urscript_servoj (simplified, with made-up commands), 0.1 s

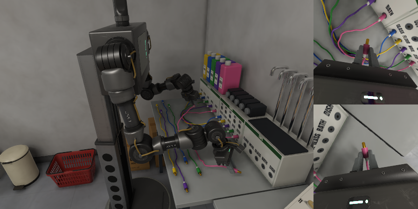R joints 6 6 -7 101 2 -82 32, 534 -278 87, 43 -7 -90, -42 -90 -13, 16. L joints -1 8 -12 124 -41 -108 103, 411 234 136, 36 25 -90, 75 -65 12, 16. Torso joints 928. Base. Camera 292 -913 745, -11 88 -46, 99 9 -6
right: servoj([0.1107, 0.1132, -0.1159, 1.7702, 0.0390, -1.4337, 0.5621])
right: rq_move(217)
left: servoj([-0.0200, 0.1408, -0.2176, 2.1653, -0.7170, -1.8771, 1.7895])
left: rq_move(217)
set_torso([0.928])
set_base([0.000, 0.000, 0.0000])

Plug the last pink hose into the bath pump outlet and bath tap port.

right: servoj([0.1647, 0.0097, 0.0440, 1.6994, -0.1403, -1.4088, 0.3584])
right: rq_move(255)
left: servoj([0.1000, 0.0590, -0.2740, 2.0648, -0.7315, -1.8757, 1.6435])
left: rq_move(254)
set_base([0.000, 0.000, -0.0004])
